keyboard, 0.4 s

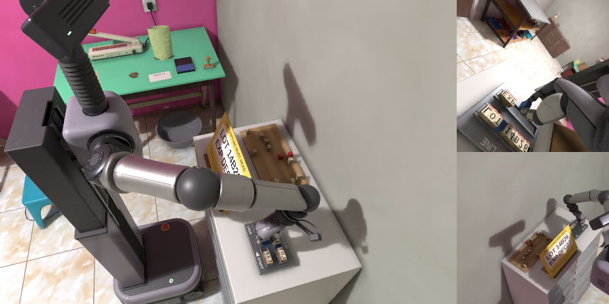R 92 823 353, 0 100 0, -96 0 -28, 5, tips 14 26 104, 13 50 105, 6 38 52, -8 36 46. Base. Camera 899, -1 76 65, 100 2 0

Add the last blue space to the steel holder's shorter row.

> f2 e1 x5
